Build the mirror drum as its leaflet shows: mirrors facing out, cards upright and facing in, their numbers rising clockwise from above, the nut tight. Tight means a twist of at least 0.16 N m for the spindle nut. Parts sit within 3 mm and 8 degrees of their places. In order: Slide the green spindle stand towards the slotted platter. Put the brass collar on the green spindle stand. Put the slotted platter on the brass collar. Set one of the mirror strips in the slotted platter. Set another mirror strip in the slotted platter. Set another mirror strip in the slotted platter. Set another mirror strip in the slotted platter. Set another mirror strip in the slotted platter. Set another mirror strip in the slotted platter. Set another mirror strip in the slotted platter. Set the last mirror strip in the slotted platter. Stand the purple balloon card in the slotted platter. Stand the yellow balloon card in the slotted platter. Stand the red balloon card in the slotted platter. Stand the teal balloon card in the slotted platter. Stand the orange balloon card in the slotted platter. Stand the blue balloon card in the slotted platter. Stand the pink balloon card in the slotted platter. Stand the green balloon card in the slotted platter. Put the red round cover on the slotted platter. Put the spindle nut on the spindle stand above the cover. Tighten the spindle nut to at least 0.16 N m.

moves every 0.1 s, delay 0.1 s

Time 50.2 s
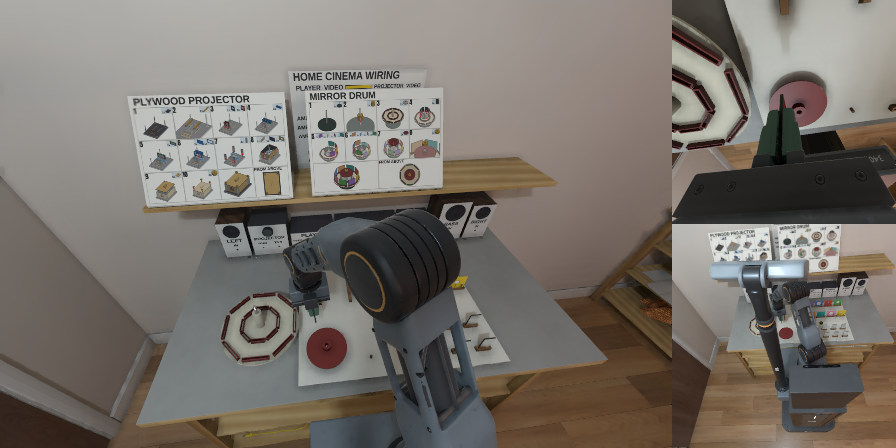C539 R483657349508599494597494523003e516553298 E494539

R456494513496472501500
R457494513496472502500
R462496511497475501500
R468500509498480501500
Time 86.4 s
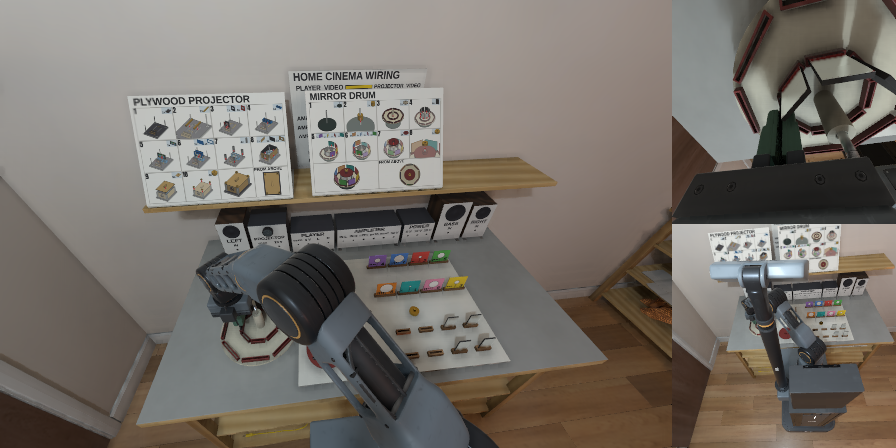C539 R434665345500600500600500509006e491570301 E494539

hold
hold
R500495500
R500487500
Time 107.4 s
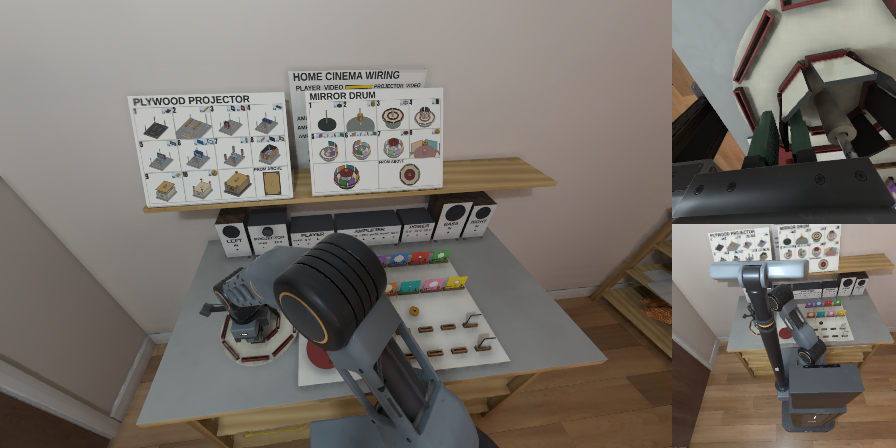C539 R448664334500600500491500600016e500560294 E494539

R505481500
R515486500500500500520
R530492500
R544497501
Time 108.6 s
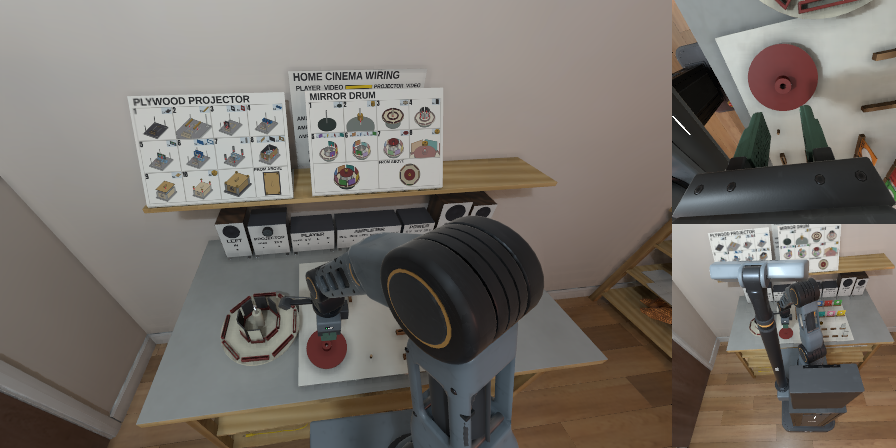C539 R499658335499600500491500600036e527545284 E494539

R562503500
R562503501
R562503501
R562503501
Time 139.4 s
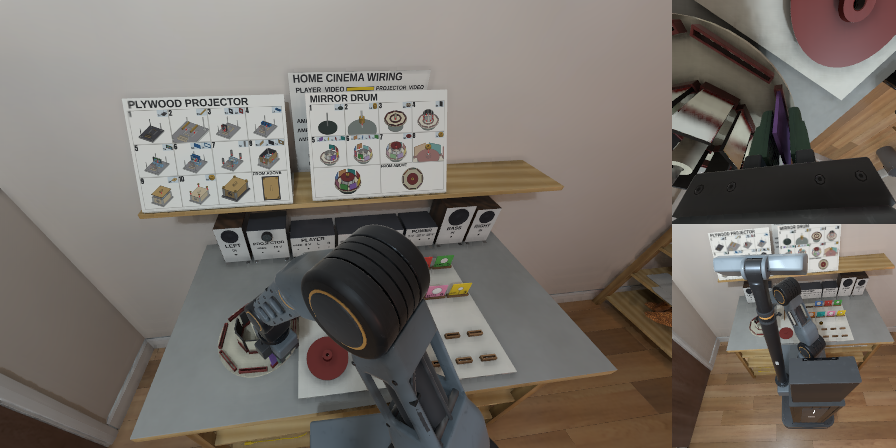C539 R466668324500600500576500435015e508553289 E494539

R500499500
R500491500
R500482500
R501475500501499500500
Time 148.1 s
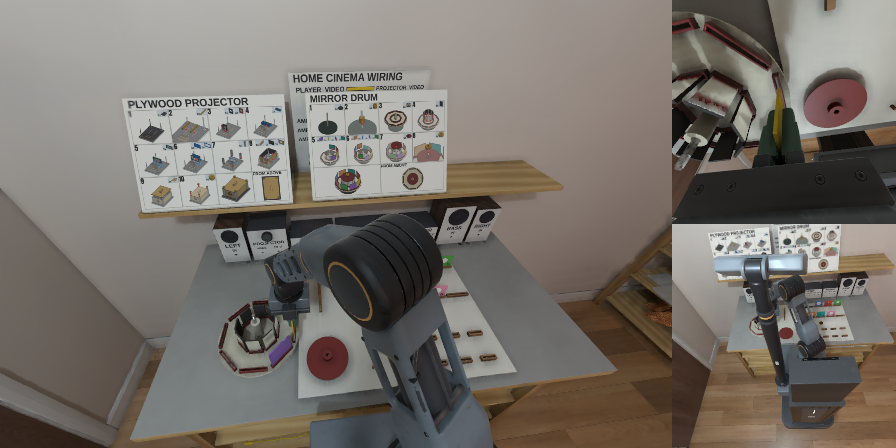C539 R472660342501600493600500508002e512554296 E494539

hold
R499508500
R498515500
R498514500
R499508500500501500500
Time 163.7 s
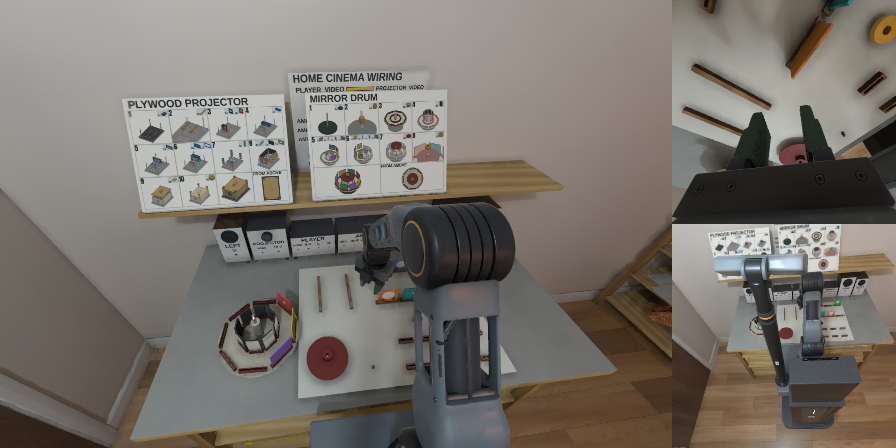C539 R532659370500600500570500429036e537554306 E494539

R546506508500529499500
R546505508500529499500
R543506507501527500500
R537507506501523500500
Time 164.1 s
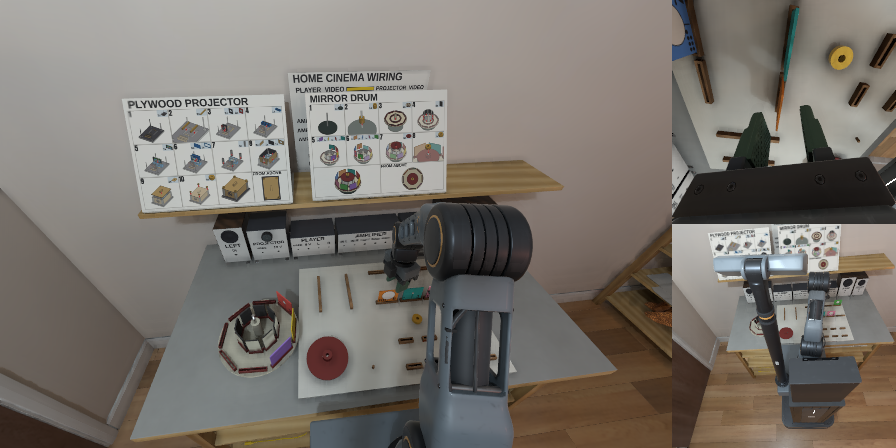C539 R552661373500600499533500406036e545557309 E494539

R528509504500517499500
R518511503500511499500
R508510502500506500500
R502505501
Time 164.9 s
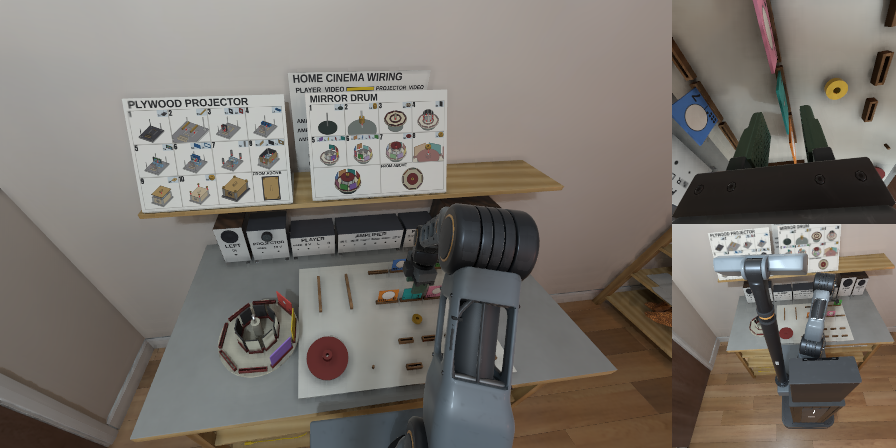C539 R562666375500600500510500401036e549560313 E494539

R501523500
R501525500
R500523501
R500518501
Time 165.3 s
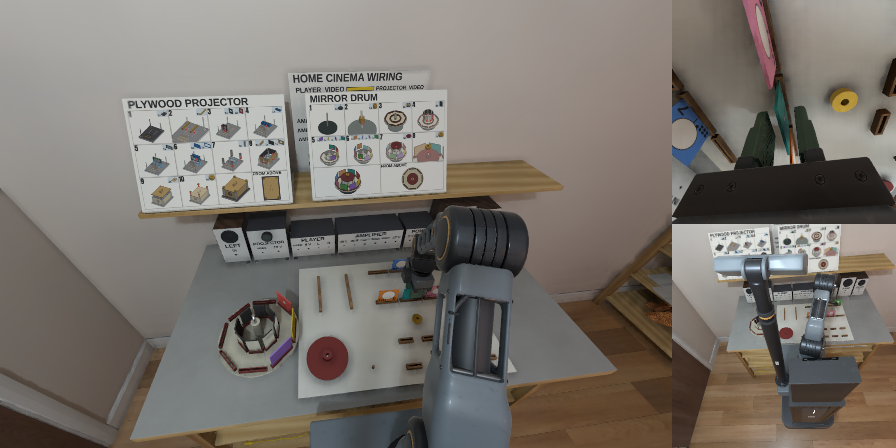C539 R563675375500600500510499401021e550564317 E494539

R500510500
hold
hold
R500499500500499500482
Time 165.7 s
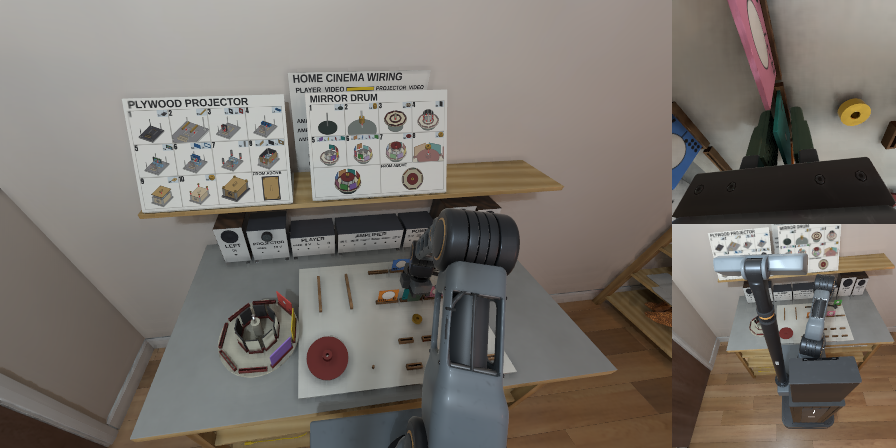C539 R563680375500600500510500401018e551567320 E494539

hold
R500500500
hold
hold
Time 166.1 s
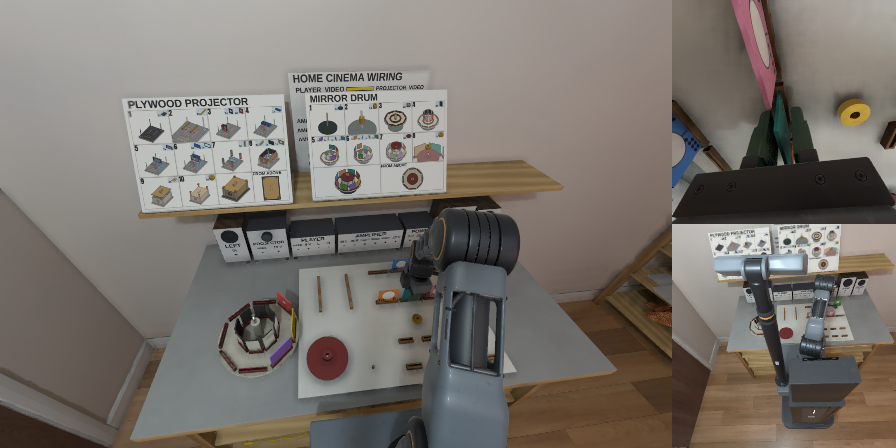C539 R563680375500600500511500401012e551567320 E494539

hold
hold
hold
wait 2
R500493500
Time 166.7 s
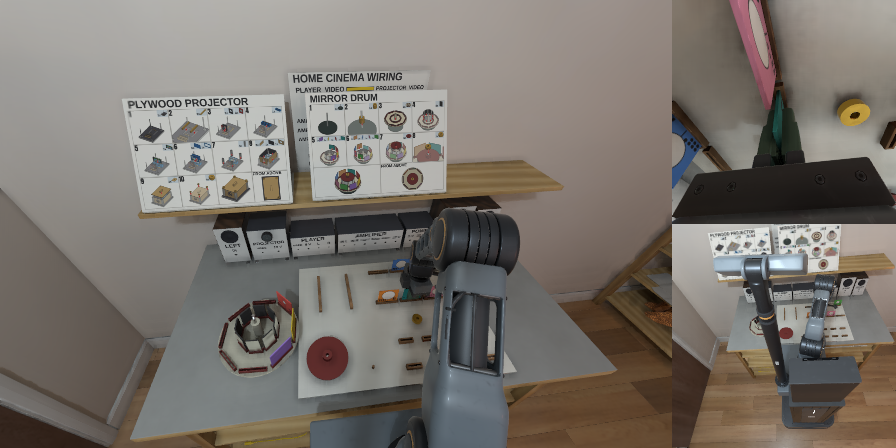C539 R563680375500600500511500401002e551567320 E494539

R500484500
R499475500
R496468500500501501500
R486459499
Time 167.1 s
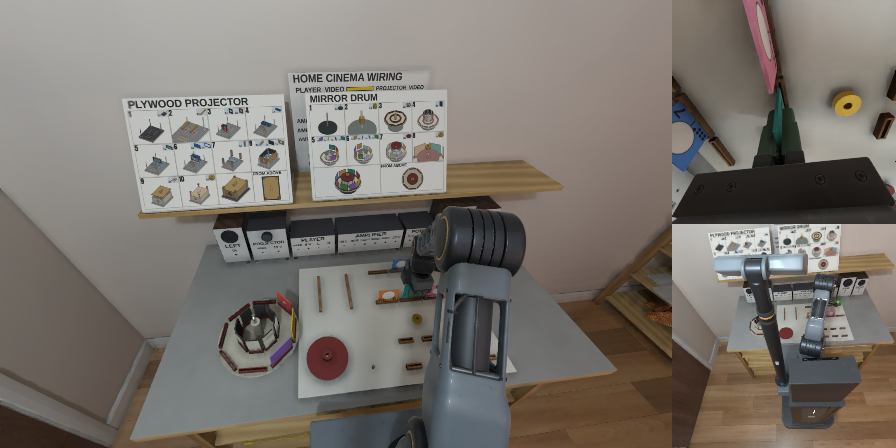C539 R562672375500600500511500401002e550562315 E494539

R475453497
R461456496500500501500
R451465495
R443475495
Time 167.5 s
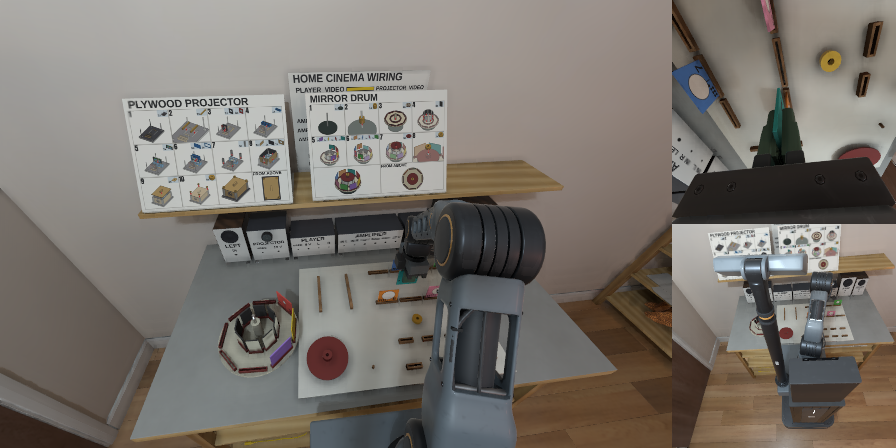C539 R553655374499600500510500401002e544555307 E494539

R440482494499500502500
R438488494
R437492495500501502500
R436494495
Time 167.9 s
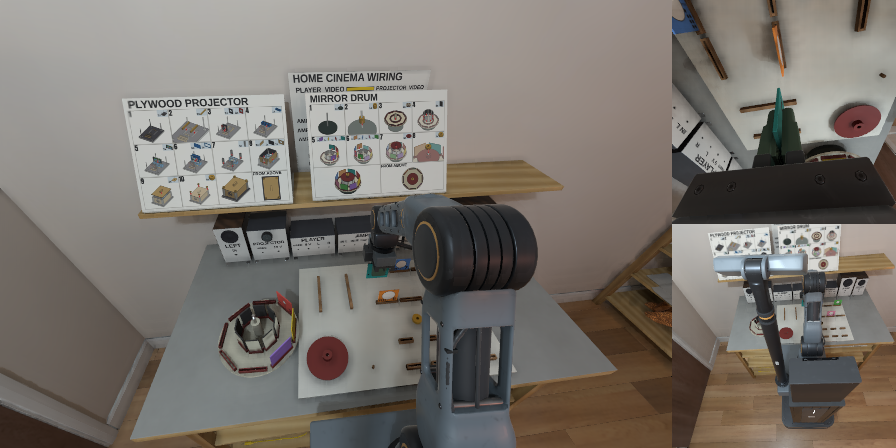C539 R527647372498600500510500401002e535551301 E494539

R437494494500500502500
R436494494500500502500
R436494494
R436494494499501502500
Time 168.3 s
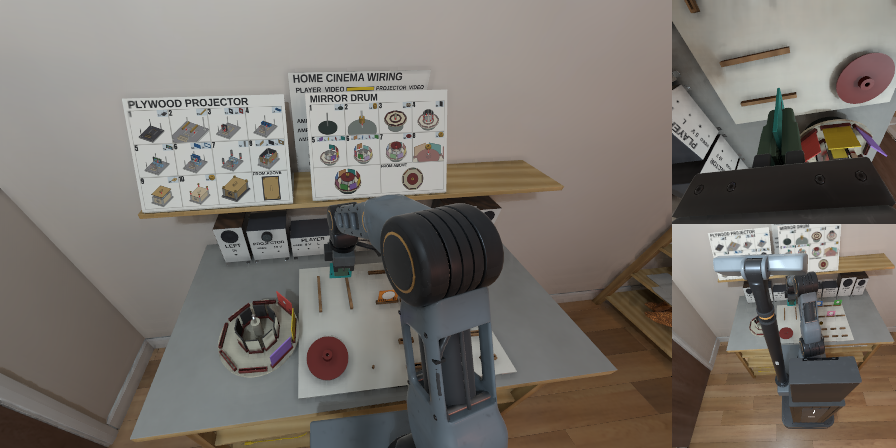C539 R501644369497600500509500400002e526551300 E494539

R437495494
R436498494500500502500
R436502495
R438510495500500502500
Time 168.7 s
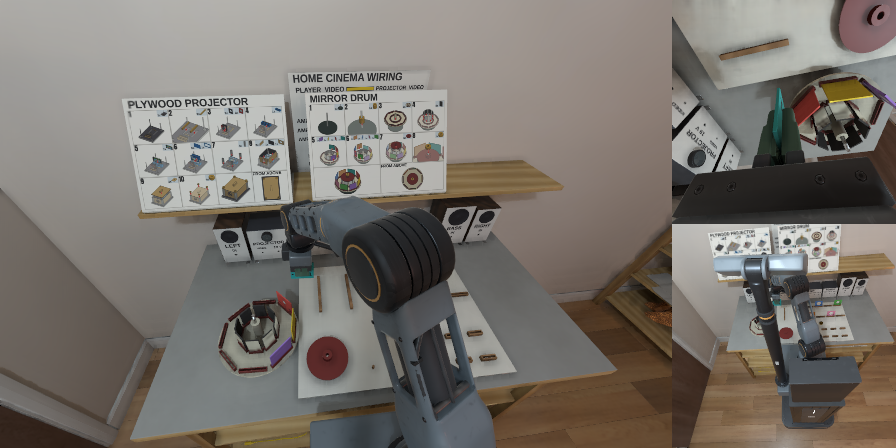C539 R474641367495600499509500400002e516555301 E494539

R442519495
R453531496
R467538497500501501500
R483534499
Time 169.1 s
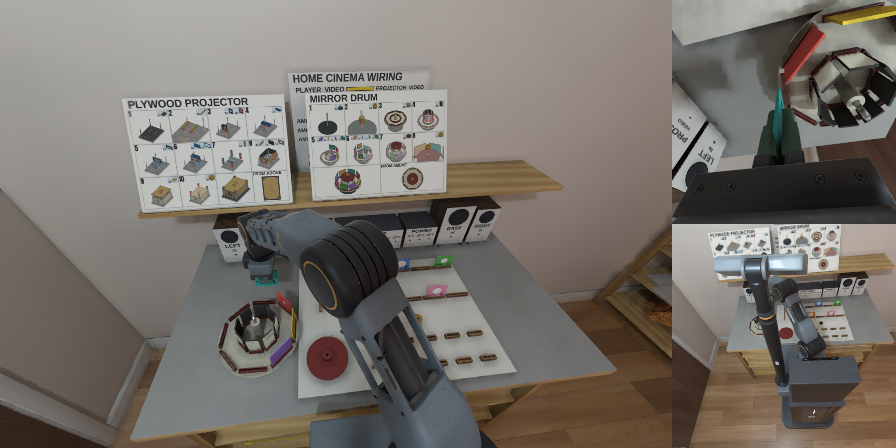C539 R450649365494600499509500400002e503564306 E494539

R493524500
R498513500
R500505500
hold
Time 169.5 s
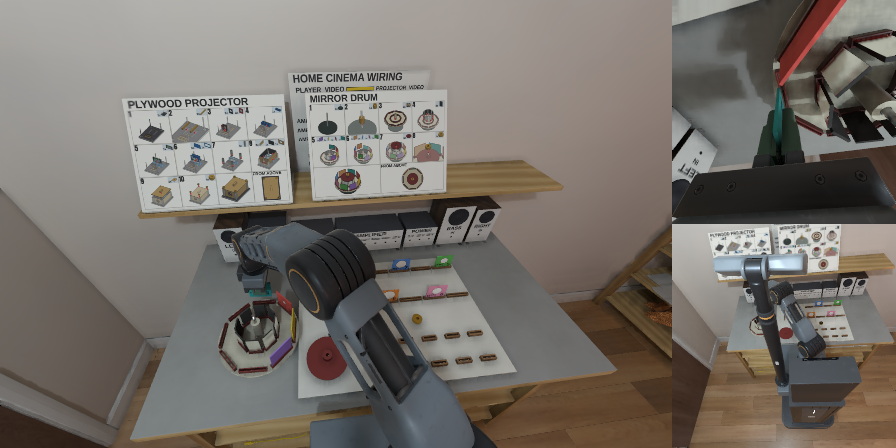C539 R445659364493600499508500400002e499570308 E494539

hold
R502508500
R503515500500501500500
R502515500
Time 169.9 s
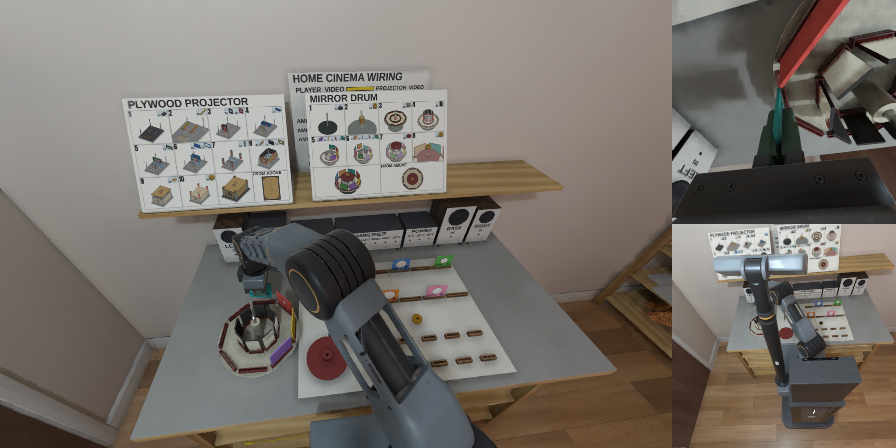C539 R445661364493600499508500400002e499570309 E494539

R501508500
R500504500
R500504500
R501503500
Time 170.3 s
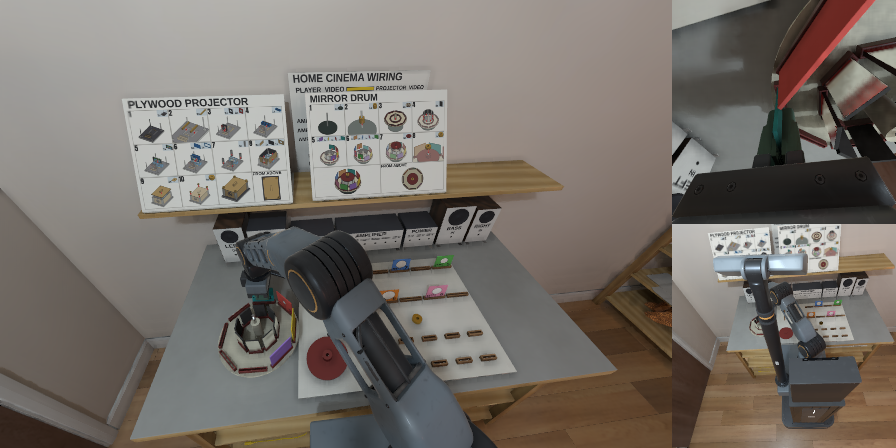C539 R446666364493600499507500400002e498572310 E494539

R502502500500500499500
R501502500500500497500
R499504500500500496500
R499504500501500496500
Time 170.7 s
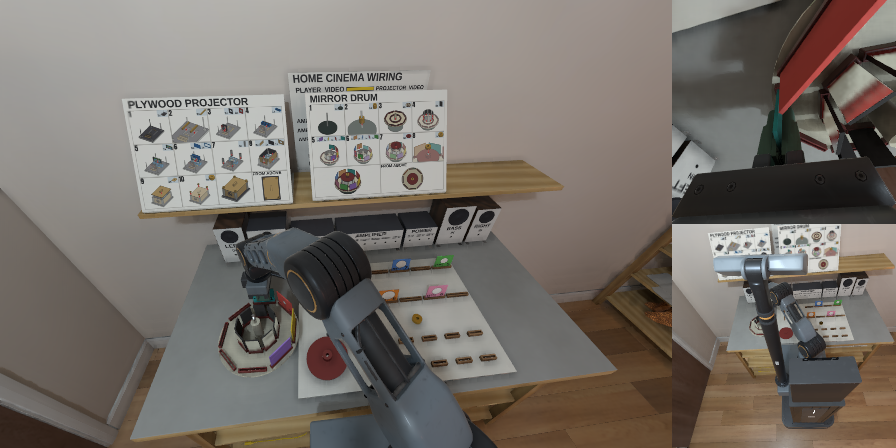C539 R446667364495600499507500400002e497573310 E494539

R499503500501500496500
R499502500
R499502500
hold
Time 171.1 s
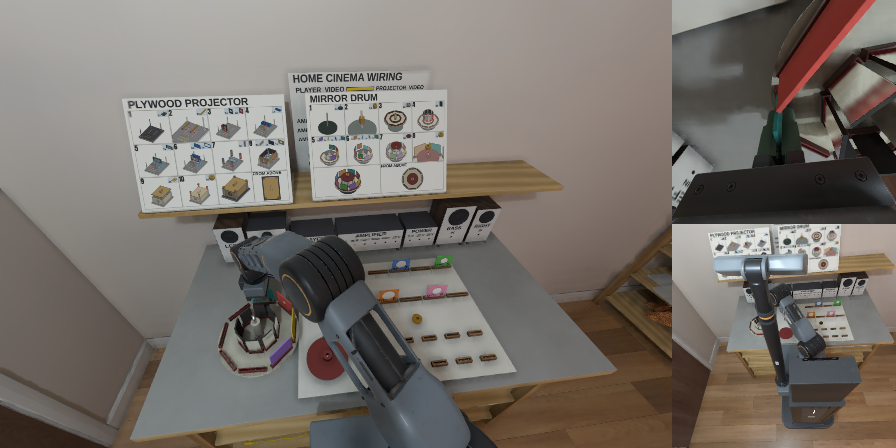C539 R446668364500600500507500400002e495575310 E494539

hold
R501500500500500500514
R501500500500500500513
hold
hold
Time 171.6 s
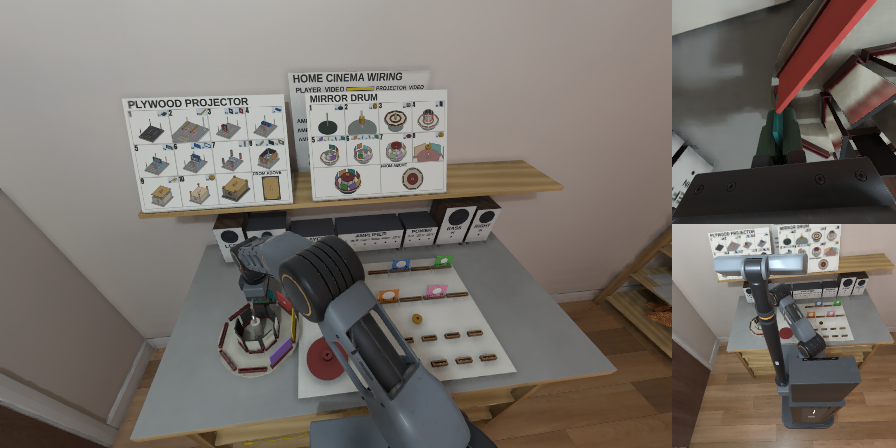C539 R446668364500600500507500400008e495575310 E494539

hold
R500500500
R500496500
R500487500
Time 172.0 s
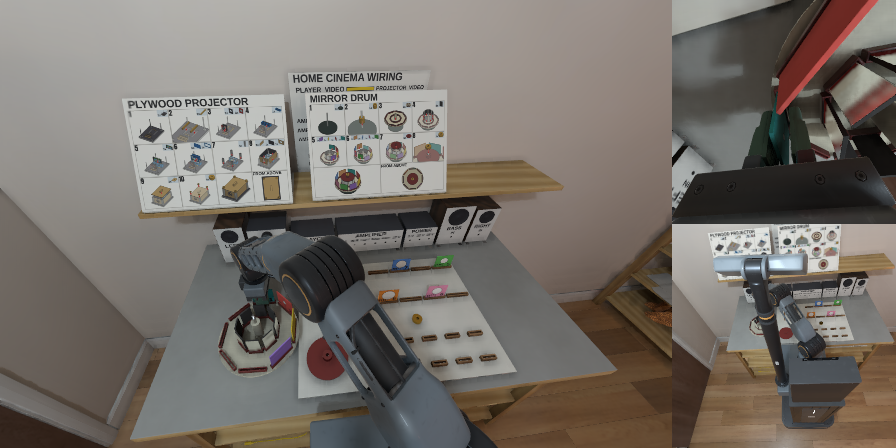C539 R446668364500600500507500400015e495575310 E494539

R500477500
R500470500
R506471500499500500521
R517478501
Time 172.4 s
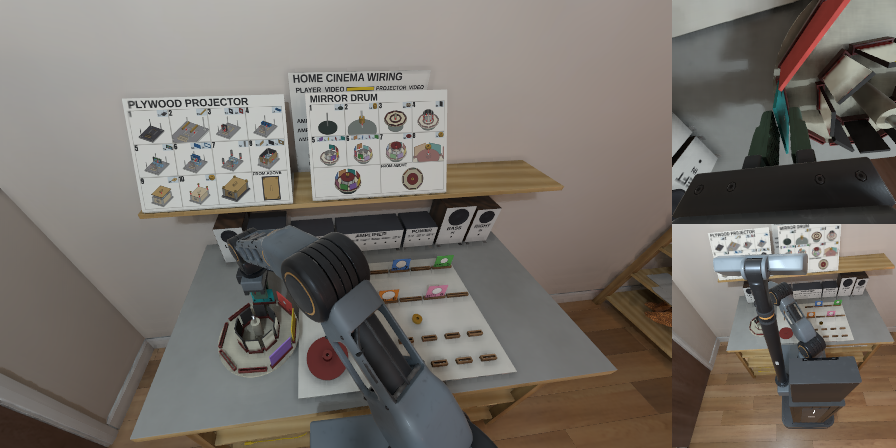C539 R446658364500600500507500400015e498569308 E494539

R532487503500499500500
R546495505
R556502506
R560505506
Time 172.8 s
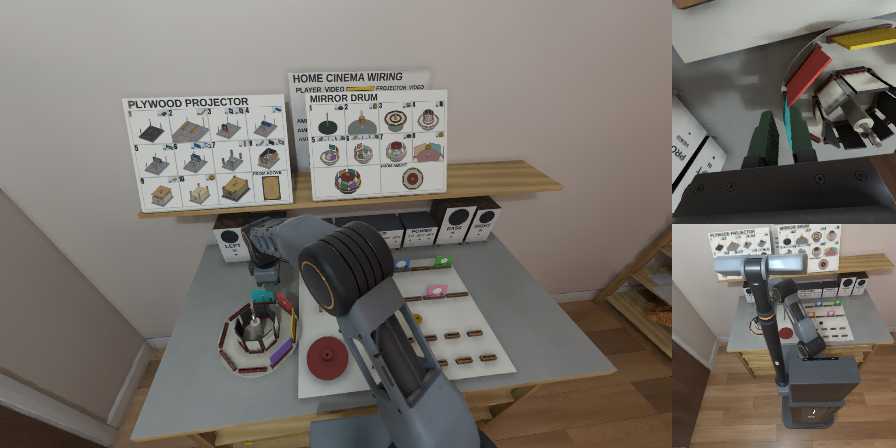C539 R458653365500600500508500400021e505564306 E494539

R561507506
R561507506500499499500
R561507506
R560507506
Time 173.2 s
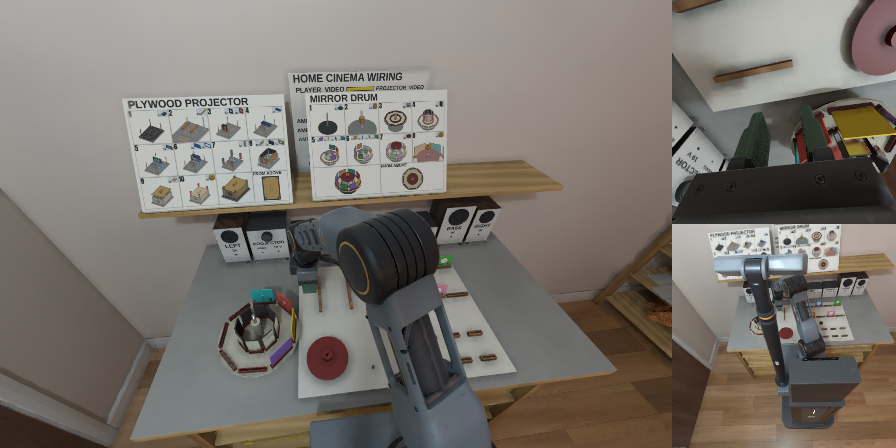C539 R485656368500600500508500400036e517558306 E494539

R561507506
R561507506500499500500
R561507506
R562507506
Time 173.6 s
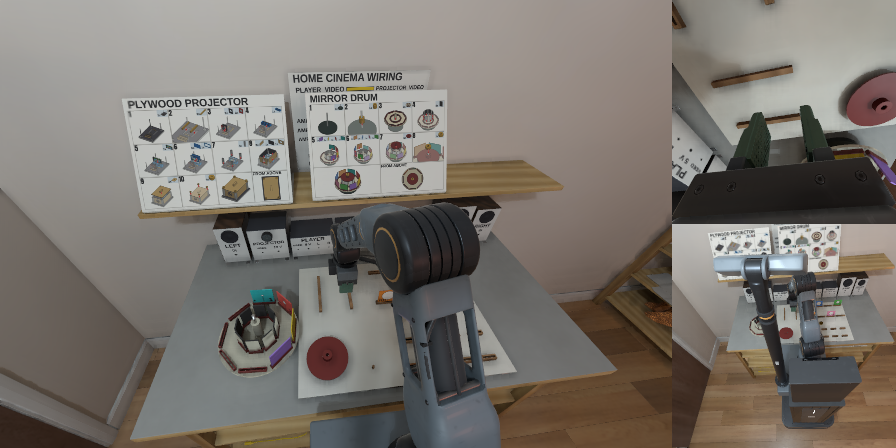C539 R514659371499600500510500400036e530555307 E494539

R558508506500499499500
R553510505
R541512504
R526513503
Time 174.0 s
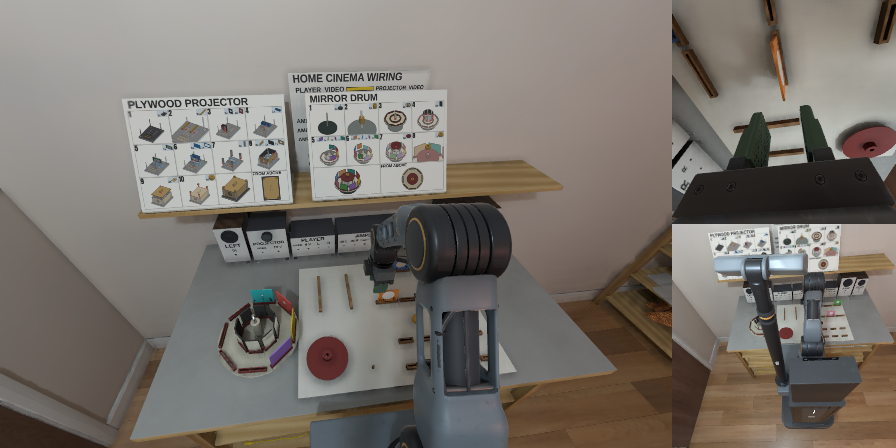C539 R538663373499600500510500401036e539557310 E494539

R512510502
R504505501
R501501500
hold
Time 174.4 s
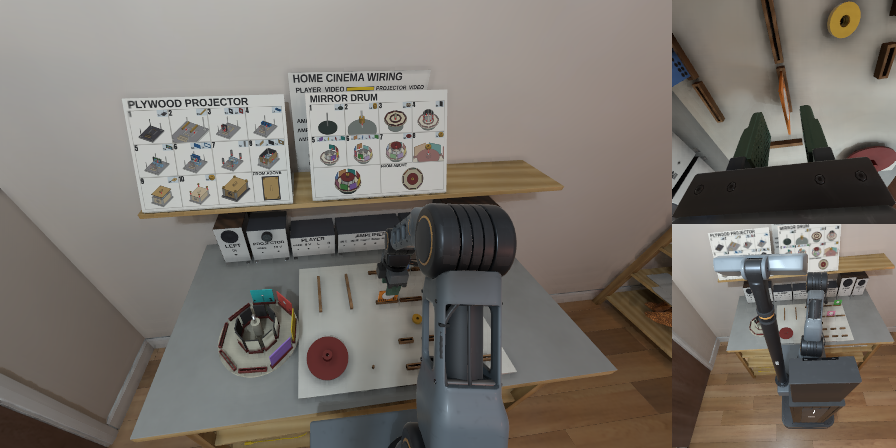C539 R543666373500600500511500401036e541558311 E494539

hold
R500507500500500500482
R500516500
R500523500
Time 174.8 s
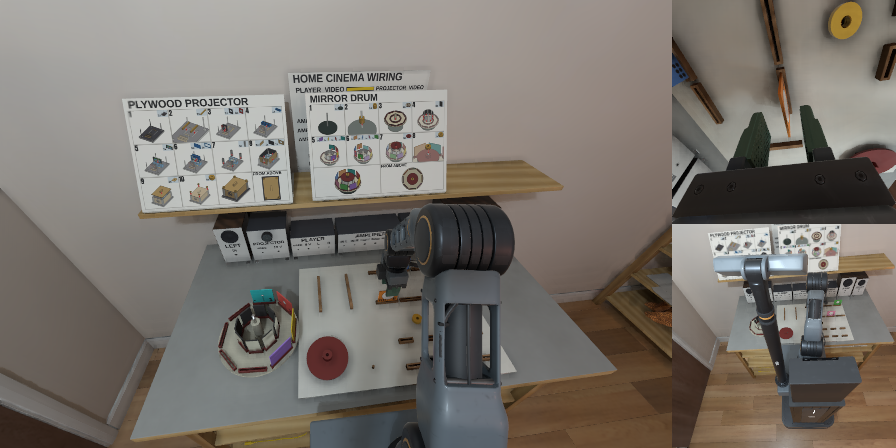C539 R543668373500600500511500401036e541558312 E494539

R500524500
R500522499
R500518500
R500510500
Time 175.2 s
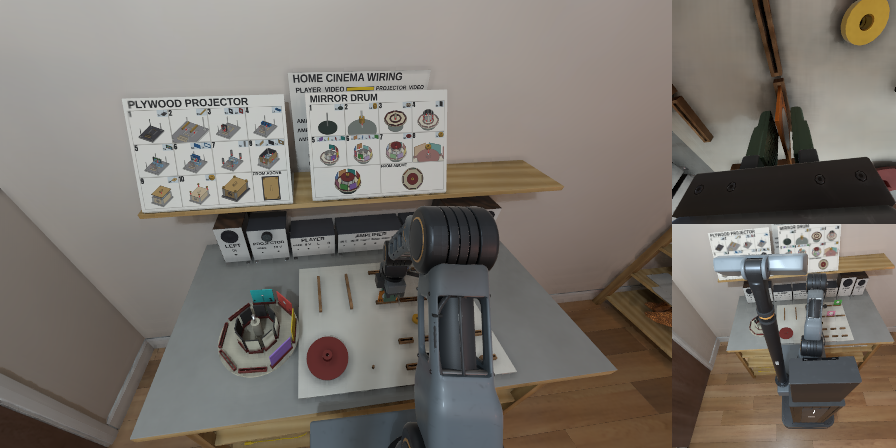C539 R543678373500600500510500401018e541563317 E494539

hold
hold
R500500500500500500482
hold
hold
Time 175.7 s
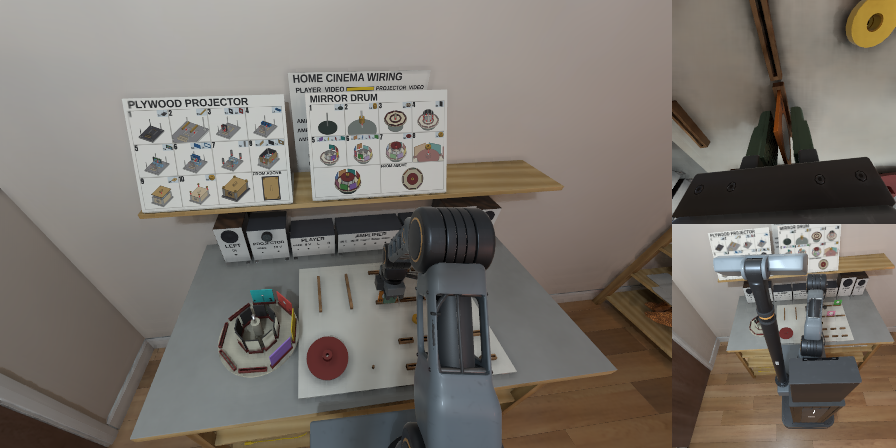C539 R543680373500600500510500401018e541564319 E494539

hold
hold
hold
hold
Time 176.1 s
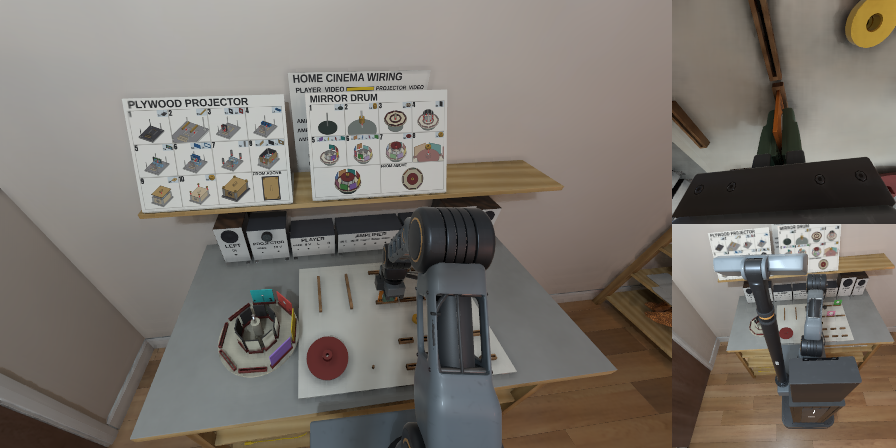C539 R543680373500600500510500401002e541564319 E494539

hold
R500493500
R499486500500499500500
R496481500500497500500
R490480498499495500500
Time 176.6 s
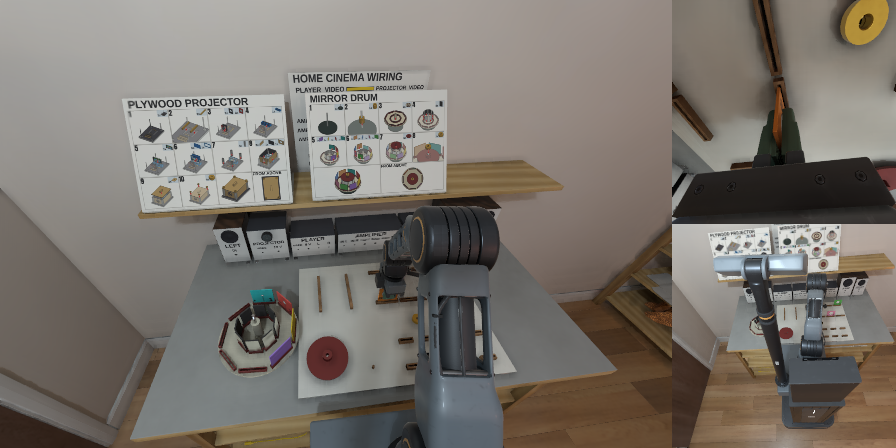C539 R542676373500600500511500401002e541563317 E494539

R475479496499493500500
R460479494499491501500
R449479492499490501500
R444479491499489501500
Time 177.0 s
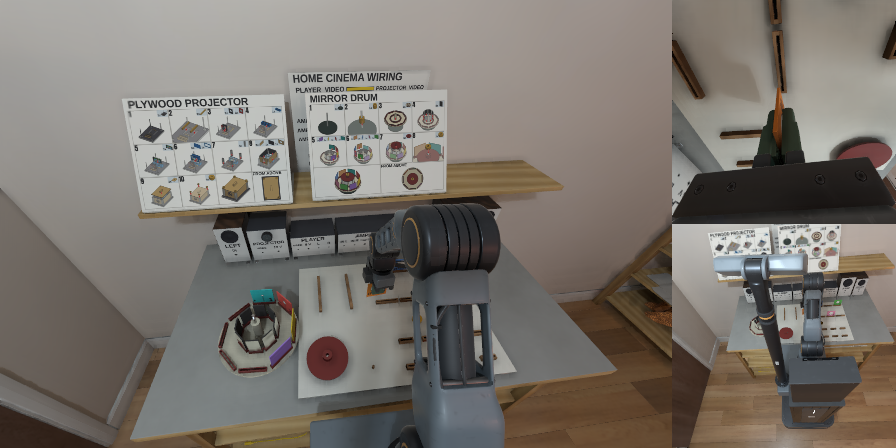C539 R530667371500600499523499403002e536558312 E494539

R443480491499489501500
R442481492499490502500
R442480492499490502500
R442480491499490501500
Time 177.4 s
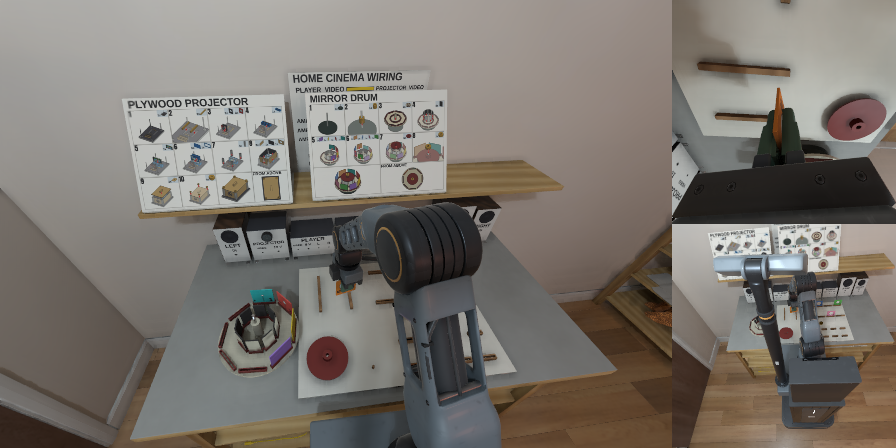C539 R502657367498600498540498408002e525555305 E494539

R442480491500490501500
R443480491500490502500
R443480492499490502500
R442480492499490501500
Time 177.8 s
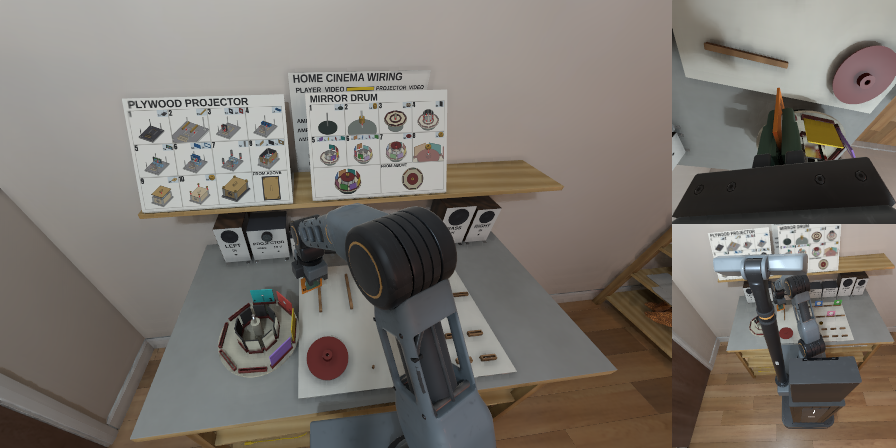C539 R480649363498600497551499414002e518555302 E494539

R442481491499490501500
R442482491499489502500
R441487491499489502500
R441494491500490502500
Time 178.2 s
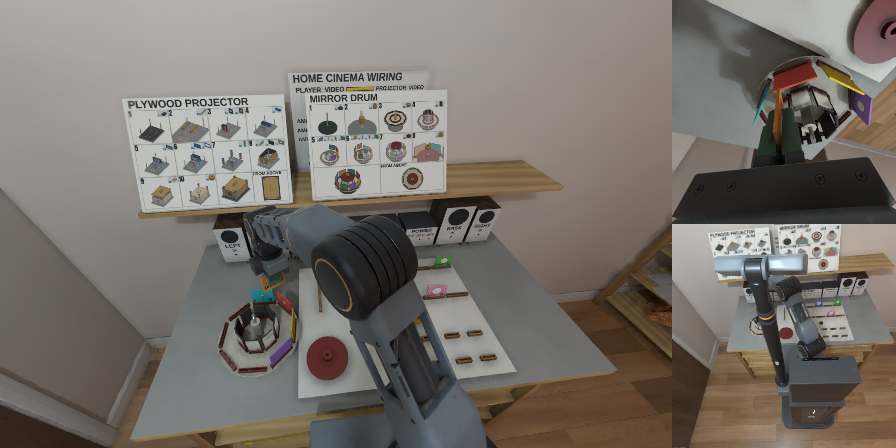C539 R452641359497600495566498425002e506560302 E494539

R445507492500490502500
R452521493500491502500
R466534496500494501500
R479540497500497501500
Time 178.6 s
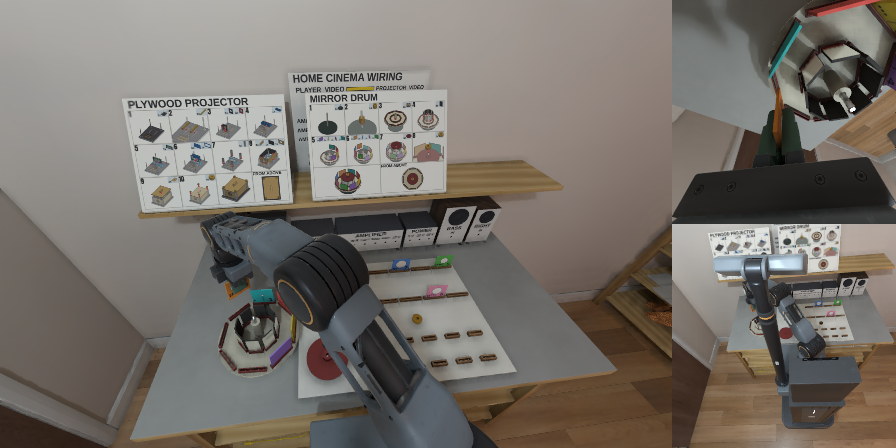C539 R433646356496600494574499433002e496568304 E494539

R491535499500498501500
R497524500
R500512501
hold
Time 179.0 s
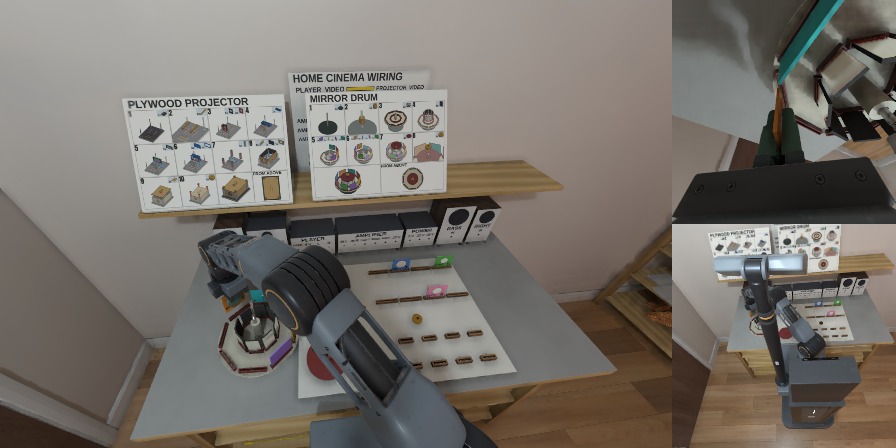C539 R429659356495600494576500435002e490577307 E494539

hold
hold
R501508500500501500500
R501515500500502500500
R501514500
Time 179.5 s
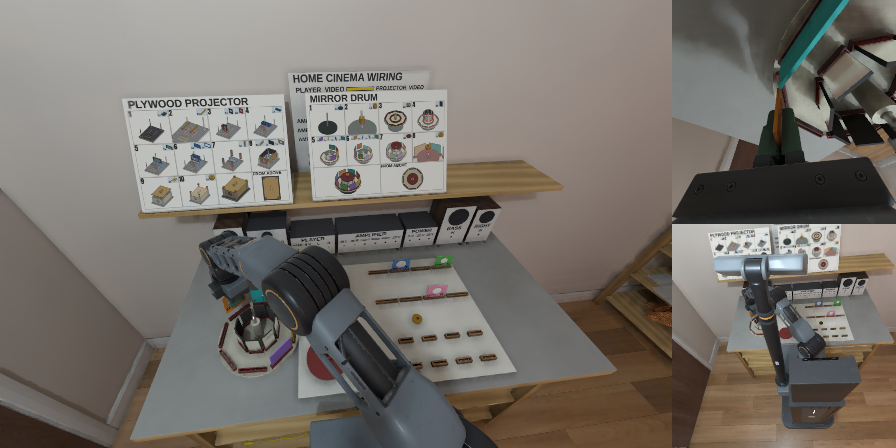C539 R429661356495600494576500435002e490577307 E494539

R500507500
R500505500
R500505500
R501503501
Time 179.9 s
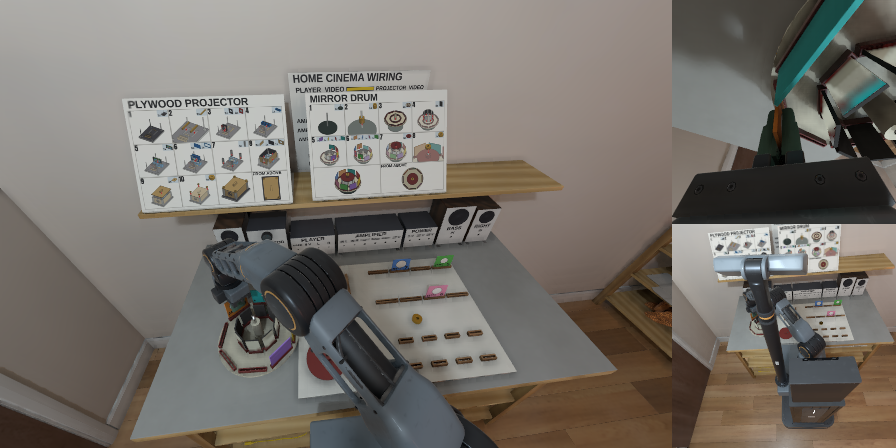C539 R429665356495600494575500434002e489579308 E494539

R501502501501500499500
R501502501502500498500
R500503500503500497500
R499503499504500497500
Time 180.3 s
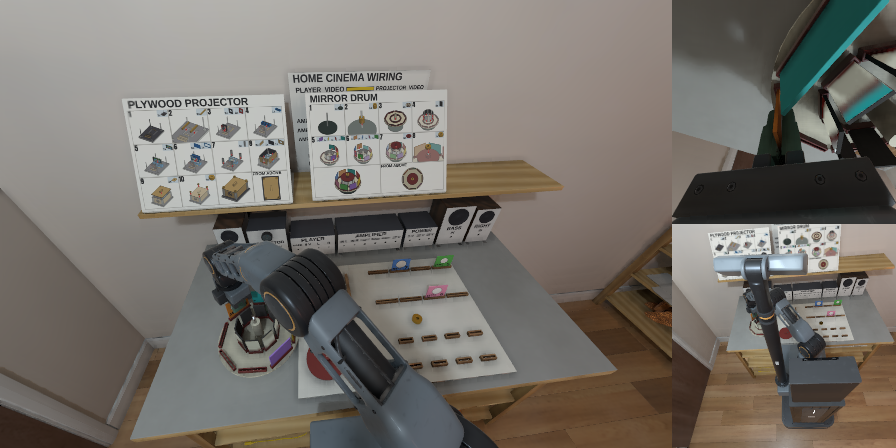C539 R430667356497600496575500434002e488579307 E494539

R499503499503500498500
R500502499
R500502500
hold
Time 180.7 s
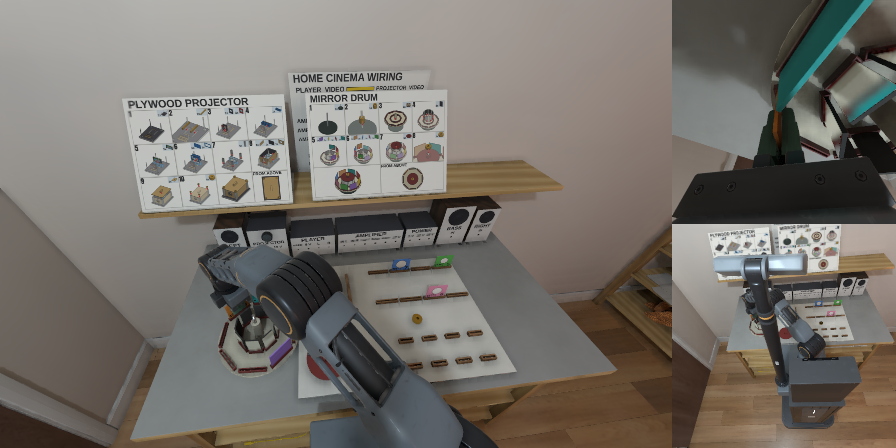C539 R429668356500600500575500434002e488580307 E494539

hold
hold
hold
hold
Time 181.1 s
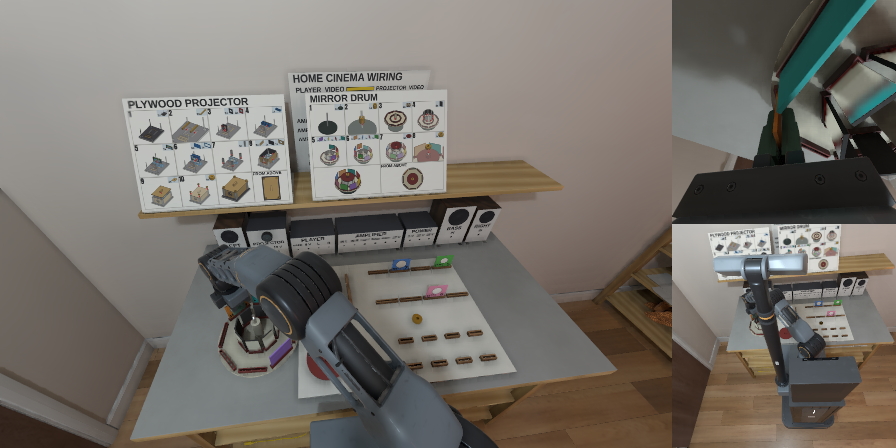C539 R429668356500600500575500434002e487580307 E494539

R500500500500500500515
R500500500500500500513
hold
hold
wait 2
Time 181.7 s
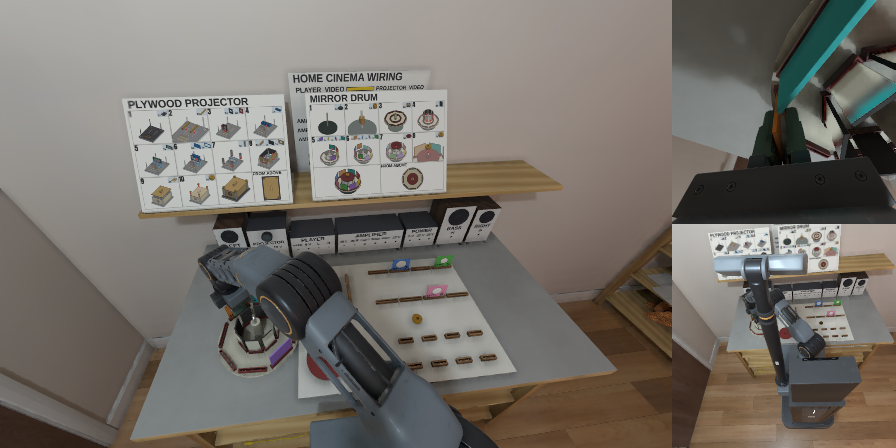C539 R429668356500600500575500434015e487580307 E494539

R500498500
R501491500
R501482500
R500473500500501500500
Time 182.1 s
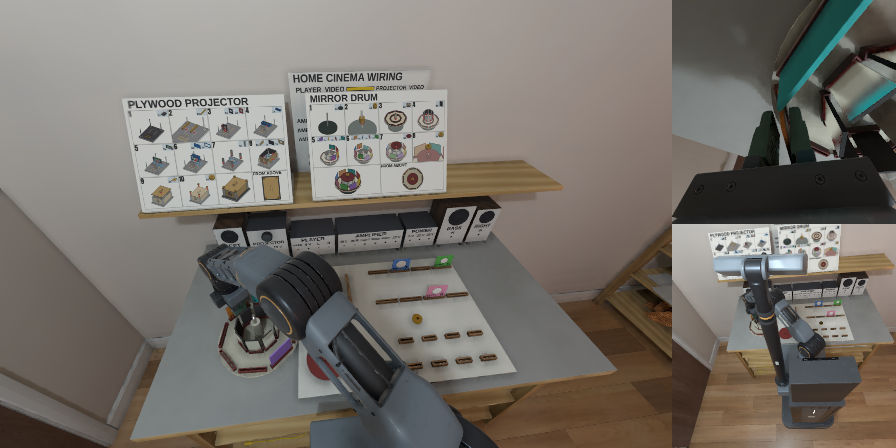C539 R430666356500600500575500434015e488578306 E494539

R502469501500502499523
R512473504501504500500
R524482509501506500500
R539491516501508500500
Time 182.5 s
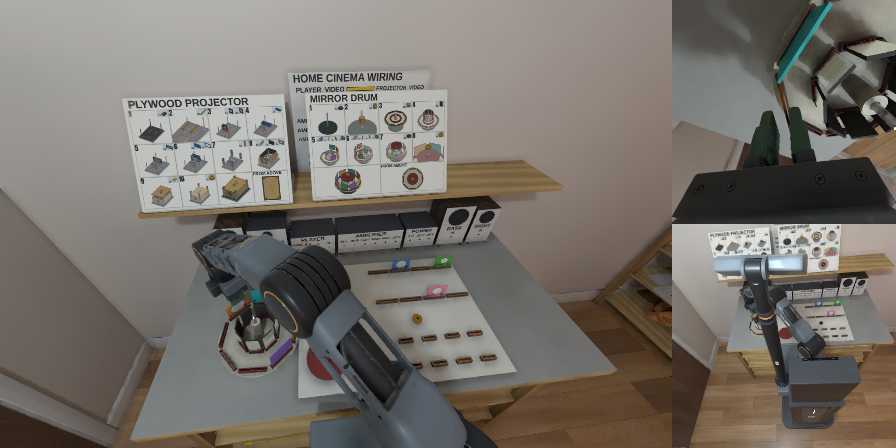C539 R431655357500600500573500431019e491573305 E494539

R550498520500509500500
R557502522500510500500
R559504522501509500500
R559506522501509500500
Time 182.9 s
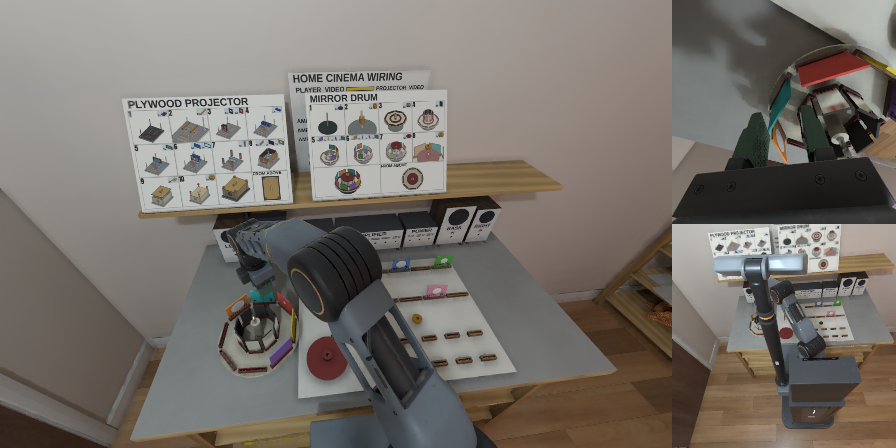C539 R454653366499600501562501421038e505564307 E494539

R558506522501509500500
R558505522501509500500
R558505522501509499500
R558505522501508499500
